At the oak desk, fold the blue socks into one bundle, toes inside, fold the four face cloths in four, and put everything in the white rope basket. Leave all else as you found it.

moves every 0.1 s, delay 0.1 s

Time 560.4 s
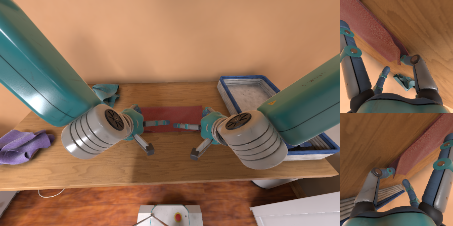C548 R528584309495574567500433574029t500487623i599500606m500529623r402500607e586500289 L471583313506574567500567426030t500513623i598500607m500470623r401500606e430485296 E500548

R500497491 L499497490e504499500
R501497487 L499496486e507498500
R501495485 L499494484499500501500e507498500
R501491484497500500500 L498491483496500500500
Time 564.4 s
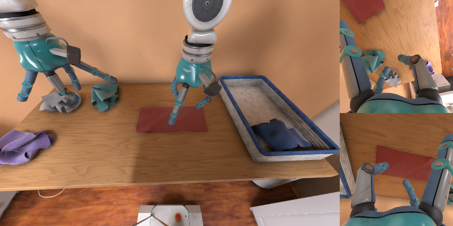C548 R512562313500600500413500550047t500470623i597500608m500530623r404500608e571468299 L437550310500600500537500407030t500513623i598500607m500470623r401500606e394444287 E500548

R487510506500483500500 L490493503500495500500
R487511507501483500500 L490493503500495500500
R487513506500482500500 L490494503500495500500
R488513505500483500500 L491494503500496500500
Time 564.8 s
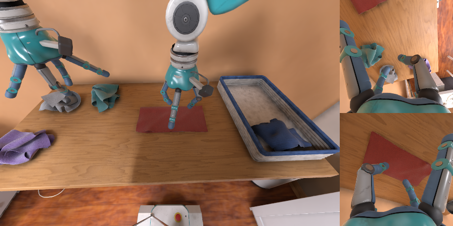C548 R506567317500600500403500525047t500470623i597500608m500530623r404500608e564472298 L433547312500600500544500410030t500513623i598500607m500470623r401500606e390442285 E500548

R490512504501485500500 L493494502500496500500
R491511504501486500500 L494495501500496500500
R493509502500489500500 L495496501500497500500
R495506501500493500500 L497496501501498500500
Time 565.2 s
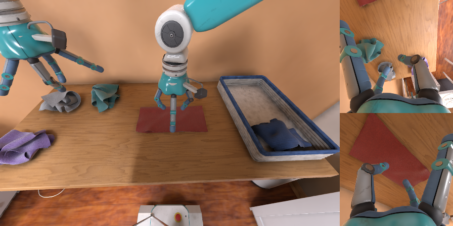C548 R501573319500600500400500503047t500470623i597500608m500530623r404500608e559479297 L429545313500600500549500413030t500513623i598500607m500470623r401500606e388442283 E500548

R498503500500496500500 L499497500
R500500500
hold
hold
R500500500
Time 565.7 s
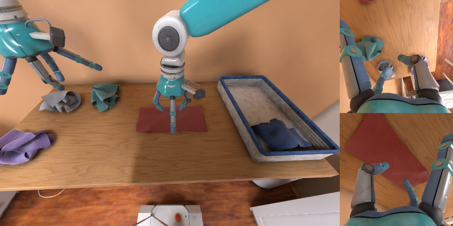C548 R500574319500600500400500497047t500470623i597500608m500530623r404500608e557481296 L429545314500600500550500413030t500513623i598500607m500470623r401500606e387441282 E500548

R501503501
R501507501
R501510501
R501512501
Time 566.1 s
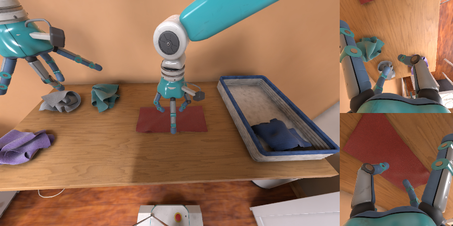C548 R501577320500600500400500498047t500470623i597500608m500530623r404500608e557483296 L429545313500600500550500413030t500513623i598500607m500470623r401500606e387441282 E500548

R502512502
R501511502
R500511500
R500511499
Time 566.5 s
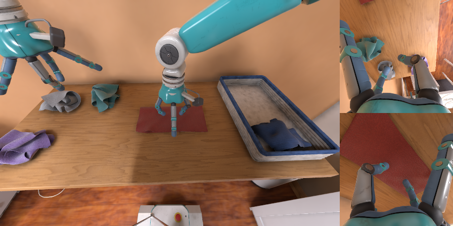C548 R501582321500600500400500498047t500470623i597500608m500530623r404500608e555488295 L429545313500600500550500413030t500513623i598500607m500470623r401500606e387441282 E500548

R501511499
R500509499
R500505500
R500502499e497499499
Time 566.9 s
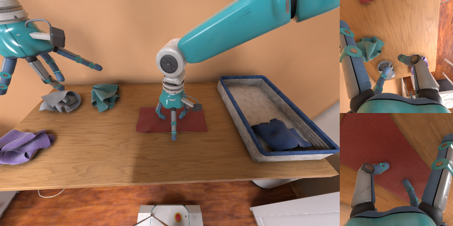C548 R501587321500600500400500498046t500470623i597500608m500530623r404500608e554492293 L429545313500600500550500413030t500513623i598500607m500470623r401500606e387441282 E500548

R500501499
hold
hold
Rt500509500i502500498m500491500r498500498
Rt500517501m500491502
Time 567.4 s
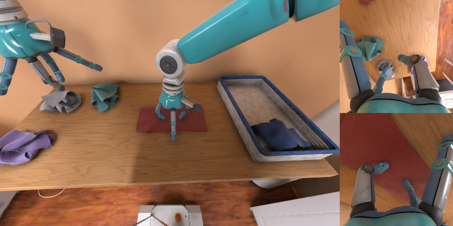C548 R501587321500600500400500498046t500470623i597500608m500529623r404500608e553491293 L429545314500600500550500413030t500513623i598500607m500470623r401500606e387441283 E500548

Rt500519499m500489500
Rt500521496m500487498
Rt500519494m500486497
Rt500513495m500486496
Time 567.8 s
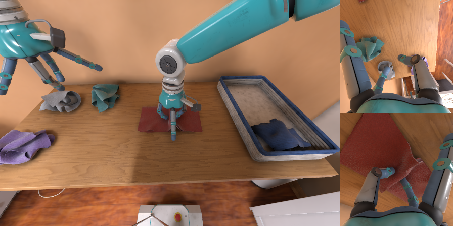C548 R501587321500600500400500498017t500489623i598500606m500519623r402500607e553491293 L429545314500600500550500413030t500513623i598500607m500470623r401500606e387441283 E500548

Rm500486496
Rm500486495
Rm500485494
hold
